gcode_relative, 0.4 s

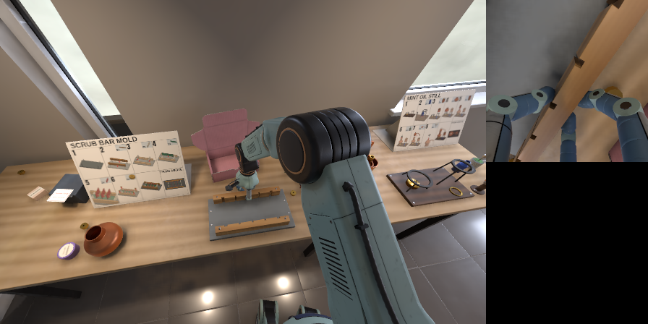R 454 262 54, -4 0 -100, 96 29 -4, 25, tips 0 -24 147, 14 11 144, -15 11 145. Base. Head 8 50. Camera 49 221 746, 64 9 -77, 14 -99 0

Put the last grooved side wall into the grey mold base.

G91 G1 X0.0 Y-0.4 Z-7.7 A0.0 B0.0 C0.0 S9.9
